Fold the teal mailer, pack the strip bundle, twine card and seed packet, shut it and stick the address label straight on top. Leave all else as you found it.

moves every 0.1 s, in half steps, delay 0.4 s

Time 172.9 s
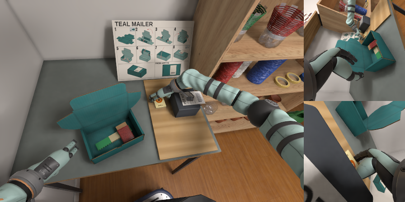C555 R527657360493597522403499474077t513495605i518585605m503584605e602596310 L449620278482588545438526426036t512485604i518436606m503436605e450631186

hold
Ri500496500m500494501
Rt500503499i500496499m500495500
Rt500503500i500496500m500495500
Rt500504500i500495500m500495500
Rt500505500i500494500m500495500
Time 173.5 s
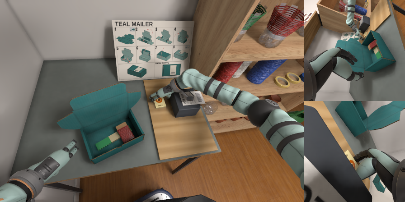C555 R527657360493597522403499474070t513498605i518580606m503581605e602596310 L449620278482588545438526426036t512485604i518436606m503436605e450631186

Rm500495500
Rt500504500i500495500m500495500
Rt500504500i500495500m500495500
Rt500499500i500495500m500498500
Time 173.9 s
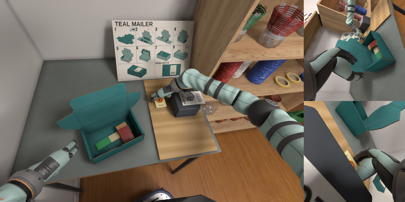C555 R527657360493597522403499474062t513501605i518576605m503575605e602596310 L449620278482588545438526426036t512485604i518436606m503436605e450631186

Rt500506500i500497500
Rt500513500i500494500m500498500
Rt501519498i500491499m500496499
Rt501517499m500495499
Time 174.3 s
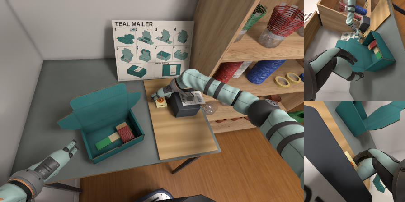C555 R527657360493597522403499474053t513505605i518570605m503570605e602596310 L449620278482588545438526426036t512485604i518436606m503436605e450631186

Rt501517499i500488499m500493499
hold
Rt501517498
hold
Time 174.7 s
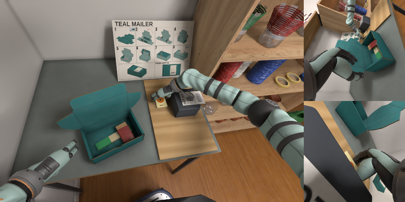C555 R527657360493597522403499474050t513507605i518569605m503569605e602596310 L449620278482588545438526426036t512485604i518436606m503436605e450631186

hold
R501492498
R501486498
R501472498
R499452497
R499436497
R501424498
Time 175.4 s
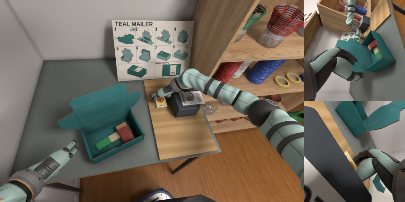C555 R527656360493597522403499474049t513507605i518569605m503569605e602595310 L449620278482588545438526426036t512485604i518436606m503436605e450631186

R502436496
R502468496
R501492498
hold
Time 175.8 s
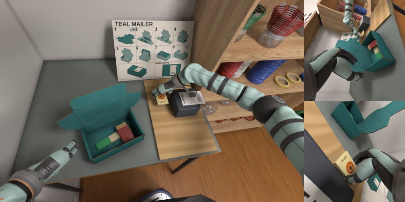C555 R527647360493597522403499474049t513507605i518569605m503569605e605591311 L449620278482588545438526426036t512485604i518436606m503436605e450631186

hold
hold
R499458484500498500500
R498424463500496500500
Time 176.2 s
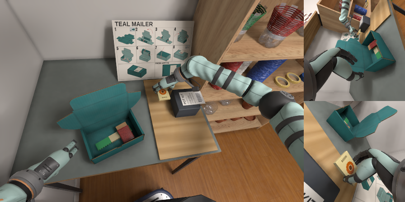C555 R527639360493597522403499474049t513507605i518569605m503569605e607587312 L449620278482588545438526426036t512485604i518436606m503436605e450631186

R497440434500492500500
R494474408500488500500
R489490396500486500500e528490494
R479494398498486499500e512492499
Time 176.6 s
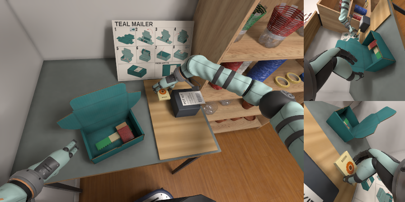C555 R526636359493597522404499473049t513507605i518569605m503569605e608585313 L449620278482588545438526426036t512485604i518436606m503436605e450631186

R454498413497488501500
R428502429497490501500
R412502439498492499500
R408502446500492500500
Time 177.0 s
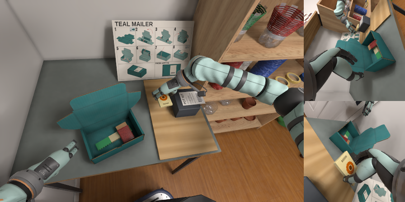C555 R525628341491597522406500466049t513507605i518569605m503569605e615581312 L450620278482588545438526426036t512485604i518436606m503436605e450631186

R408502448500494500500
R409502449499494502500
R409502449501494503500
R408502450502494501500
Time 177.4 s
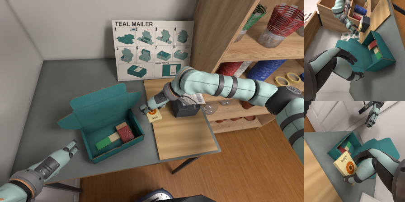C555 R510629325490597520409500459049t513507605i518569605m503569605e606582314 L449620278482588545438526426036t512485604i518436606m503436605e449631186

R408504450500494500500
R413510455501494503500
R430538466501494503500
R451568478
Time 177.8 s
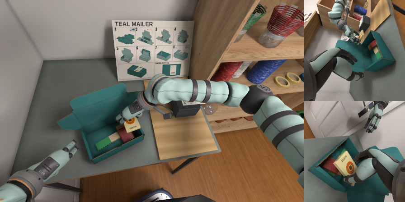C555 R490630314489597520411499455049t513507605i518569605m503569605e587585315 L449620278482588545438526426036t512485604i518436606m503436605e449631186

R475588492
R495592502
R503566504
R505536503
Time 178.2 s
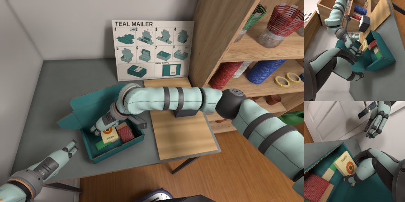C555 R471635304489598519413500450049t513507605i518569605m503569605e567588310 L449620278482588545438526426036t512485604i518436606m503436605e449631186

R504518500
R503508499
R503502499
hold
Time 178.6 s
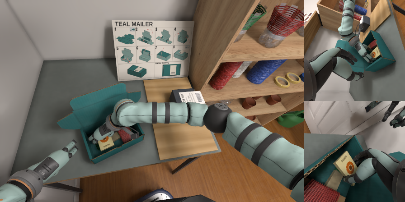C555 R467653304488598519413499450049t513507605i518569605m503569605e562598303 L449620278482588545438526426036t512485604i518436606m503436605e449631186

hold
Rt501509500i499494500m500497500 L502490505504510502500t500505500i500495500m500495500
R502496501t500499500i500499500m500499500 L499482511508518502500t500511500i500489500m500489500
R502492501i500501500m500501500 L498478513510520503500t500515500i500485500m500485500
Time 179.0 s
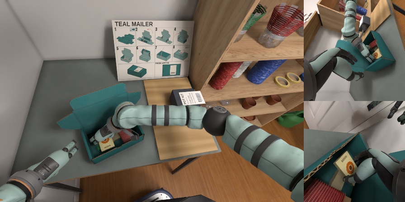C555 R467656304488597519413499450049t513507605i518569605m503569605e562599302 L449620277482588545438526426036t512485604i518436606m503436605e449631186

R503484499t500499500i500502500m500502500 L498478513509520504500
R504450497t500499500i500502500m500503500 L498480513509522504500
R504416497t500498500i500503500m500503500 L498480513509522504500e488490521
R504402500t500493500i500508500m500509500 L498480513509520504500
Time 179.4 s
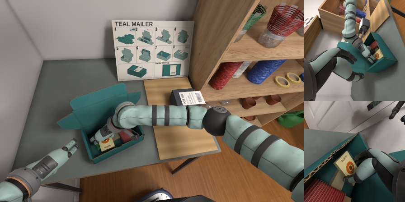C555 R467656304488597519413499450051t513506605i518569606m503569606e562599302 L449619279485586549433527431045t512489605i518432606m503432605e448630187

R510402503501496503500t500495500 L498480513507520504500
R528410511505492512500 L498480513507520504500
R545420522507486521500 L498478513509520504500
R556434527507484526500 L500478513509520504500
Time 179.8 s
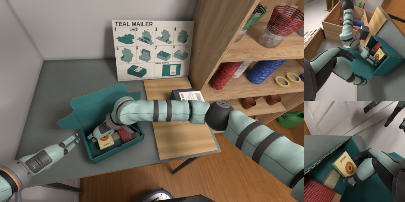C555 R467646304488597519413499450056t513504605i518572606m503572606e564594306 L448615282491582556422529445067t512500604i518421606m503421605e444628190

R560446532509482527500 L499480515509520504500
R560452532509482527500t500501500 L499480515510520503500
R560454532509482527500 L498482517508520502500
R558454531511482528500 L497484519507520504500
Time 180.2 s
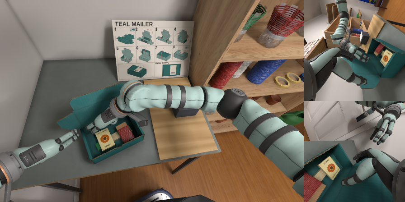C555 R472626307478595522417493445068t513499605i518579606m503580606e572587312 L447611285498578562413530460067t512501604i518421606m503421605e440625194

R558454531511482528500 L497484523509520504500e493484541
R556456536511482528500 L500488536509518504500e499484551
R549462546509482527500 L502494550507516504500e501482556
R518484563506488519500 L503502557e508484555
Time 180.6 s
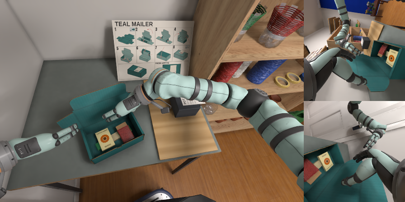C555 R484615314456587524427482434068t513499605i518579606m503580606e590589314 L447607289507574567408530476067t512501604i518421606m503421605e437621200

R488506570504494511500 L505510554e515492550
R484508546 L502508532
R493502514
hold
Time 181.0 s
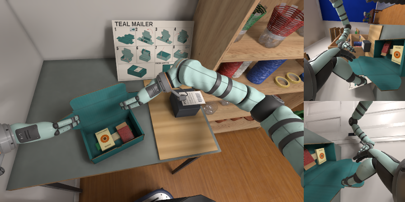C555 R495605322436574523442474423067t513500605i518579606m503580606e603592311 L447605298515570570405529492067t512501604i518421606m503421605e436617210

hold
hold
hold
R501500503
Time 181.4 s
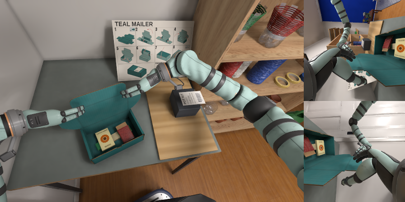C555 R493607332432570522445472421067t513500605i518579606m503580606e598594311 L447607306515570570404529492067t512501604i518421606m503421605e438616216

R502500501
hold
R502498496
hold
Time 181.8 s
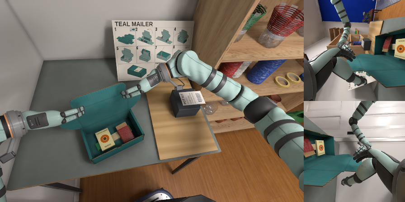C555 R493606332433570523445473421067t513500605i518579606m503580606e598594311 L447607305515570570404528492067t512501604i518421606m503421605e438616216

hold
R496512512502490501500 L492512507502510501500
R493532519501482503500 L486532515502518501500
R494558513 L490560511
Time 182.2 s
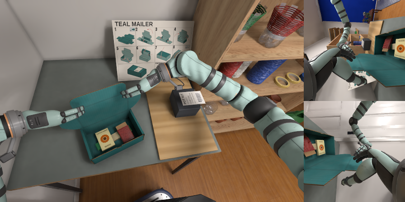C555 R493607332433570523445473421067t513500605i518579606m503580606e598594311 L447607306515570570404528492067t512501604i518421606m503421605e438616216

R496574503500500500500 L498574504500498500500
R500548496501512498500 L504546497500488500500
R502512492499520497500 L509510495497482501500t501500500
R501498494499522497500m500499500 L508498497497478501500
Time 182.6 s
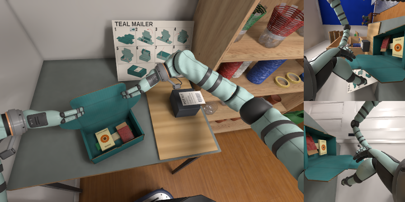C555 R492611334430569518451472417067t513500605i518579606m503580606e594595311 L446611307520569569404528499067t512501604i518421606m503421605e438615218

R498498495499522497500e517494502 L507498499496478498500
R498498495497524496500 L507498499496476498500
R499498493496526496500m500498500 L509498495494474499500e524522487
R501498489496528496500 L510498494494474499500t502498501
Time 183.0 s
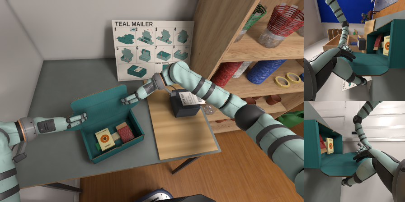C555 R491621335432570521447472420068t513499604i518579606m503580606e594601308 L445621308517570570404529494068t511501604i518421606m503421605e442620216

R502498487495528497500 L510498494495472497500
R501498489495526497500m499498500 L510498494495474497500
R499498488493524496500m498498500 L512498495493476496500m499501500
R497498487493524496500t502500500m498498500 L513498495493476496500t501497500i500501500m499502500
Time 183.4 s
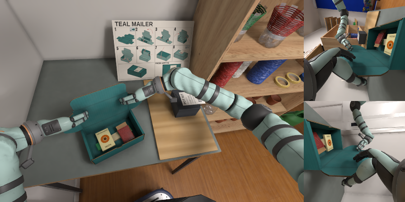C555 R491621334439573532431473432068t512499604i518579606m504581605e599600308 L447621308503573569408528474069t512502604i518421606m504420605e446624212

R497498487493524496500 L513498495493476496500t501493500i500504500m500503500
R497498487493522496500 L513496497494478495500t501488501i500507501m500504501
R495498487493520496500t503501500 L513498500494480495500t501493501i500504501m500502501
R493498488493520496500 L514498498494482495500t501495500i500503500m500503500
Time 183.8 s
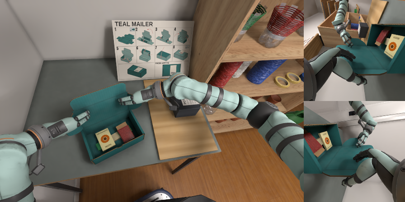C555 R491621332449576540419472448068t512499604i518579606m504579605e602597309 L448621306492576564415528456067t512500605i518421606m504420605e450628210

R491498487493520496500m499501500 L516496499494482495500t501500499i500500499e525508508
R486498482490520497500 L521496502494480495500t501509499i500494499m500497500e528508511
R483498480490520497500m499503501 L526496506493478492500t501511499i500494499m500495500e516504508
R480498481492518498500t502501501m500504501 L528498507495482493500t501510499m499494500e505500507
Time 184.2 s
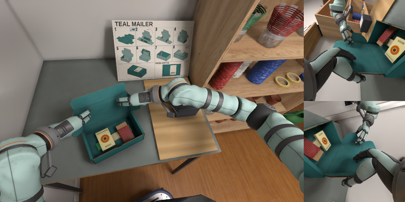C555 R491622330457579543412472462067t512499604i518579606m503578605e601599308 L450622306485579559423528442056t512493605i518425606m504423605e454630209

R477498480494512499500t501501501m500504500 L527498509497490496500t501506499m499495500e503498508
R476498481t501501501 L526498511
R480500486502498501500 L520498510501502503500t502501500
R503498499504494502500t500501500m500501500 L499498497501504503500t502499501
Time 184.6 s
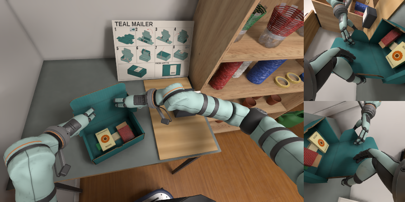C555 R488622326466583544406473479066t513499604i518579606m503577605e596604306 L455622306480584551436528429064t512499604i518422606m504424605e458631210

R526496511504492500500t500506501i500497500m501498500 L479496483504508502500t503497501
R530494515506486501500t500512501i500494501m501495500 L474494480506514505500t502496501m500501500
R524494514510478503500t500516501i500491501m501494500 L476494486507522508500t501495501
R522494515512476504500t500497499i500503499m500501500 L474494489510526507500m500502500
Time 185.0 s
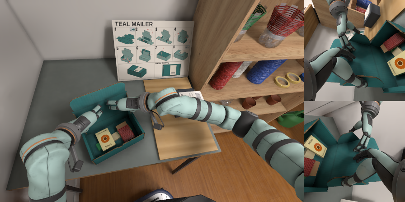C555 R484622323468585543405472485069t513498605i518579606m503579605e590606304 L459622308479585549439528426072t511506603i518421605m503420605e459631212

R520494514511476505500t499492499 L476494490510524507500t500496500
R513496509t499488498 L486496493t500497500
R505496503502496501500t500495499 L497498496502504501500t499499500
Rt500499500 Lt499501500
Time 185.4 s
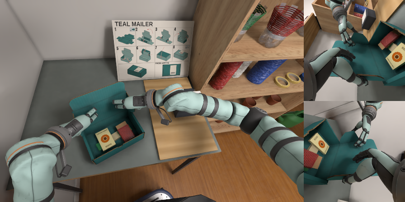C555 R489622326462582544408473472056t513507606i518574606m504576605e597602307 L455621306482582554430528434070t514503604i518421605m503420605e453630208

Rt500501500
L501496498
Rt501502500
R500496496
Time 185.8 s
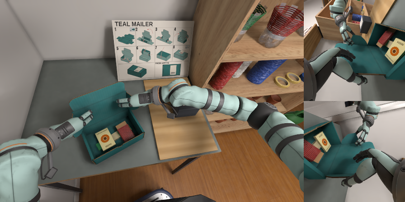C555 R491621328456579543412472461069t512498604i518579605m504579605e602598309 L451621305486579560422529444066t514500605i518421605m503421605e449628206

R501496494
hold
hold
hold
R513462497496502500500t500501500i500493500m500494500 L496462489497498496500t500495500i500507500m500506500e487490509
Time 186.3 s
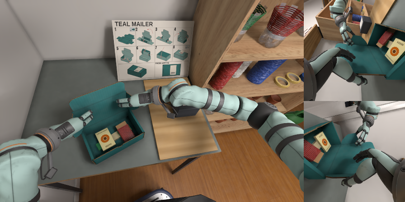C555 R491621328456579543412472461068t513499604i518579605m504579605e602598309 L451621305486579560422529444067t513501605i518421605m503421605e449628206

R521432497488506501500i500488500m500489500 L490432479495494488500t500489500i500512500m500511500
R523448503480510504500t500507501i500496501m500499500 L487448480493490479500t500494500i500501500m500504500
R519476507472512506500t500520499i500491500m500497499 L484478488491488473500t500490500i500506500m500503500
R517494511467514508500t500505500i500496500m500496500 L480496490488486470500t500499500i500503500m500502500
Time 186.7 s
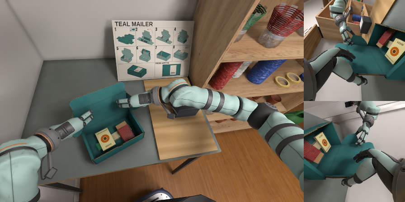C555 R491620328456579543412472461067t513499604i518579605m504579605e602598309 L451620305486579560423529444067t513501605i518421605m503421605e449628206

R516500512468516506500t500502500m500495500 L481502493489484468500t500496500i500505500m500505500
R516504512468516506500t500501500i500498500m500499500 L484504492491484469500t500491499i500506500
R514504512468516506500t501515498i500491499m500498500 L484504492491484469500t501478496i500513498m500508498
R515504510468514506500t500501500i500501500 L482504491489486468500t500498500i500502500m500502500e504502497
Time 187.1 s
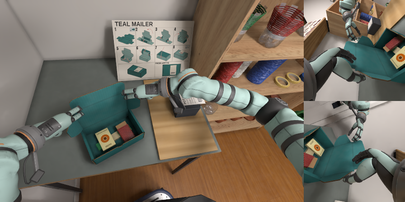C555 R496611329456584532411463474047t513511605i518569605m504573605e606593310 L448611301495584554433537436050t513491605i518429605m503428605e443625207

R515506510468514506500t500498500i500503500 L482504491489486468500t500507500i500496500m500499500
R516506512468516506500 L483506494490484471500t499512502
R516506512468516506500 L483506494490484471500
R514506512468514506500 L484506492488486470500
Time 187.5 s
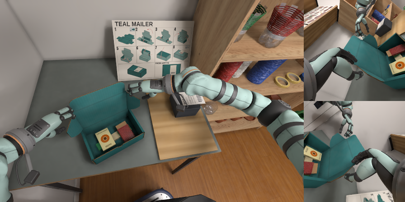C555 R499613331455588515411455495036t513517604i518562605m504569605e609594309 L445613300510588547452546425028t513478603i518440604m503435604e443625204

R513506509468514506500 L484508492488486470500
R511506510468516506500 L485508495490484471500
R510508512468516506500 L486506497491484469500
R508508511470516507500 L487506500489484468500
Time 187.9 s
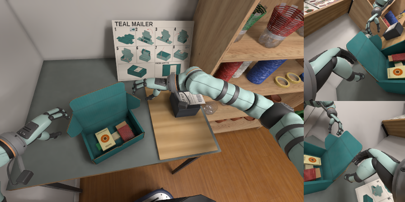C555 R502615334451587498414452518042t513512604i518567605m504567605e612595308 L441615298527587542473548417043t513488605i518433605m503433605e443625203

R506508510470516507500 L487510500488484470500
R505510509468514506500 L488510501490486471500e507506504
R504510511468514506500 L490510502491486469500e509506504
R501508512468516506500 L491508505489484468500e507504504
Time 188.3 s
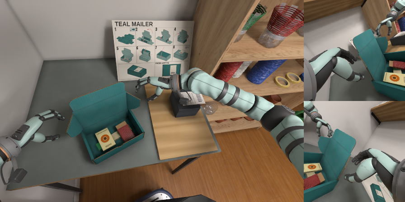C555 R504617336446582483420455539043t513512604i518567605m504567605e613597306 L438617297543582539494545411043t512489605i518433605m503433605e443625201

R499510511468516506500 L491508505488484470500
R500512509468514506500 L491510505490484471500
R498510508468514506500 L493512505491484469500
R497510510468516506500 L495512506489486468500
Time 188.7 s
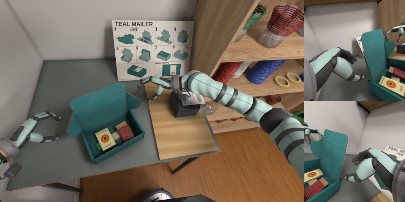C555 R505619338439573470428464559043t513512604i518567605m504567605e614599305 L436619298557573538515536408043t512489605i518433605m503433605e443626201

R497510510468516506500 L495510506488486470500
R496510507468516506500 L496510509490484471500
R489510504470516507500 L501510512490484471500
R475510492475514506500 L518508518491486473500
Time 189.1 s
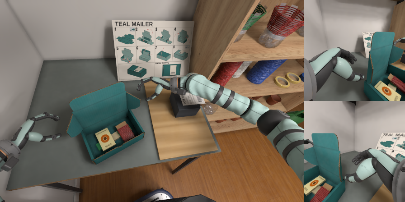C555 R504621340433563461435475572043t513512604i518567605m504567605e612601304 L434622300568562539531525408043t512489605i518433605m503433605e445627202

R463506484479510503500 L533506523493490479500
R473502487487506503500 L523502516496494489500
R492498494
Rt500499500 L503496499
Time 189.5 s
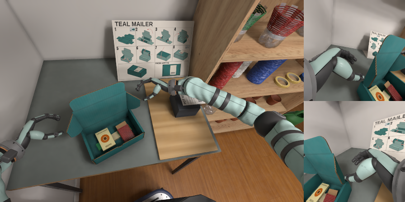C555 R501624342424547456447494585043t513512604i518567605m504567605e611603304 L434624303577547543546505412043t512489605i518433605m503433605e446627202

hold
R499496497500498500500t500503500i500497500m500498500 L504498497t500496499i500502500m500502500
R481498497500494500500t500505500i500495500m500495500 L510498498500494500500t500494499i500505500m500505500e517508502
R467498495500490500500 L519498498500490500500
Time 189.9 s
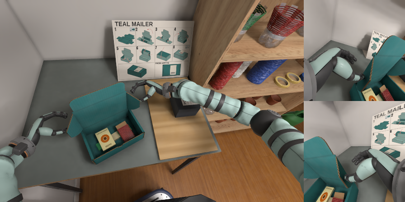C555 R497625340421542455450500587043t513512604i518567605m504567605e608603305 L438625306579542545550500413043t512489605i518433605m503433605e449629204

R472496484t500504500i500495500m500495500 L528496498t500496500i500504500m500505500
R482496473t500504500i500496500m500495500 L532496498500498500500t501497500i500504500m500505500
R486496471i500496500m500495500 L533496501i500504500
R483496471t501504500i500496500m500495500 L533496505t501497500i500504500m500504500
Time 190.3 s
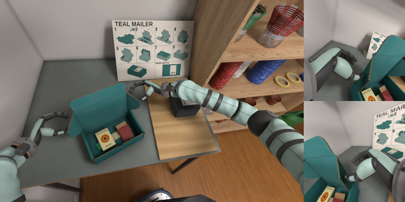C555 R494625340423542452447500585036t513515604i518564605m504564605e605603305 L439625306577542548553500415036t512485604i518436605m503436605e450630204

R480498477t501503500i500496500m500495500 L529496510i500504500m500505500
R479496483t501503500i500496500m500495500 L522498513t502498500i500504500
R479496488t501503500i500496500m500495500 L518498513t502497500i500504500m500505500
R482498491t501498500i500496500m500495500 L516498512t502502501i500504500m500505500
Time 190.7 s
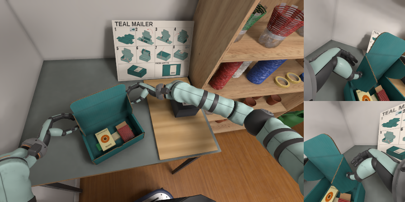C555 R490625335424542451446500584026t511520604i518559605m504558605e602603305 L446625306576542549554500416027t511481604i518441605m503441605e455632202

R484498492i500495500m500501500 L513496511i500504500m500505500
R487496494i500495500 L511496510i500504500m500499500
R488496496i500495500 L507498508t501501500i500504500
R490496497t502508499i500497499m500496499 L505498507t501498500i500501500m501500500
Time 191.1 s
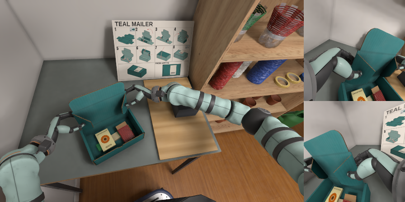C555 R485625332424542451446500584018t511523604i518554605m504553605e600603306 L450625309576542549554500416020t511478604i518446605m503446605e457633204

R492498498t503510498i500497498 L504496506t502484496i500507497m500506498
R492498498t503511498i500496498m500495499 L504496506t503472491i499514494m500510496
R494496499i499494498m500497499 L502496505t505466485i499520490m500512495
R497496501t501508498m500497499 L501496503t503475489
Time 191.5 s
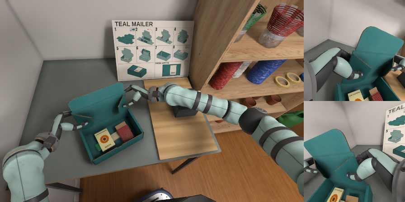C555 R483625332424542451446500584020t511519604i518550606m504554605e597603306 L452625311576542549554500416022t512482605i518449605m503447605e458632206

Rt501509498i499494498m500497499 Lt502483493i500514494m501506498
Rt501509498i500494498m500497499 Lt502486495i500512495m501505498
Rt501510497i500494498m500497499
Rt500510497i500494498 Lt501481492i496512494m500506497
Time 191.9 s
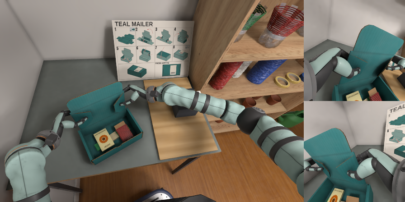C555 R481625332424542451446500584011t512525603i517548604m504549604e596603306 L452625313576542549554500416002t513469602i517454603m503454603e458632207

Rt500510497i500494498m500497500 Lt501482493i498511495m500505498
Rt500511497i500493498m500496500 Li499513495m500507498
Rt500508497i500494498m500497499 L501498498t501487495i500510496m500506498
R502496496t500503499i500498499m500500499 Lt500495499i498504498m500502499
